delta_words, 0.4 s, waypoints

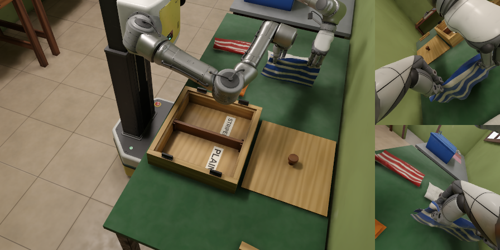R 420 944 1168, 0 100 0, 37 0 93, 0, tips 17 38 133, 24 53 134, 6 51 136, -11 52 132. L 563 919 1112, 0 100 0, 37 0 93, 0, tips 17 -40 136, 26 -52 135, 6 -52 136, -11 -52 131. Base. Camera 1064, 1 77 63, 100 -1 0

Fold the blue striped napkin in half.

R right 0 open 1t500507498i499497499m500497498r500500500 L right 0t502484495i498506498m500505498r500500500 B500500500
